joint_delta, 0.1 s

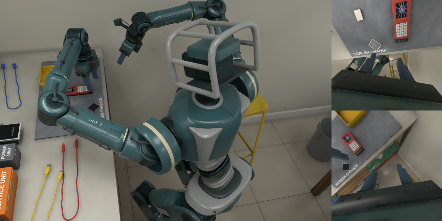R joints 125 22 -104 96 -76 70 -136, 492 -14 134, 37 18 -91, 48 -88 2, 54. L joints 115 35 -100 86 118 -97 88, 472 158 108, -11 -8 -99, 60 -80 0, 58. Torso joints 249. Base. Camera -314 570 921, 44 -49 -75, -69 -72 6

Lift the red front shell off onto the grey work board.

R474484499515443416481500 L476478490407497503519500 B500500500
